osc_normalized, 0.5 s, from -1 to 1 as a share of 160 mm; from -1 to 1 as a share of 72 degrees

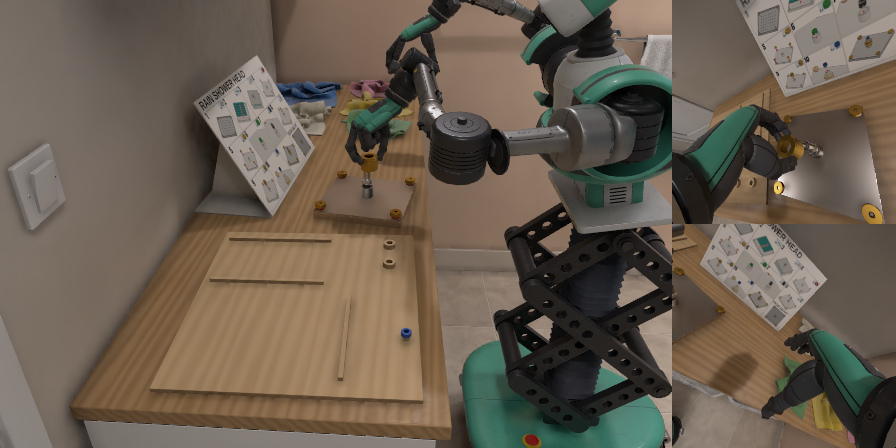R 400 -328 239, 0 0 -100, 100 0 0, 96, tips 15 -12 123, 21 106 124, 4 106 125, -13 107 122, -28 104 102. L 500 -7 127, 0 -1 -100, -95 -32 1, 30, tips 15 -24 124, 24 -69 125, 5 -69 125, -10 -43 56, -22 -42 51. Base. Camera 446 1185 625, 10 -87 -49, -100 -10 -3

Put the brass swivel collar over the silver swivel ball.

[0.000, 0.000, 0.000, 0.000, 0.000, 0.000, -1.00, 0.000, 0.000, 0.000, 0.000, 0.000, 0.000, 0.000, 0.000, 0.000, 0.000, 0.000, 0.000, 0.000, 0.000, 0.000, 0.024, -0.072, -0.011, 0.000, 0.000, 0.000, 0.68, 0.000, 0.000, 0.000, 0.000, 0.000, 0.000, 0.000, 0.000, 0.000, 0.000, 0.000, 0.000, 0.000, 0.000, 0.000, 0.000, 0.000, 0.000]
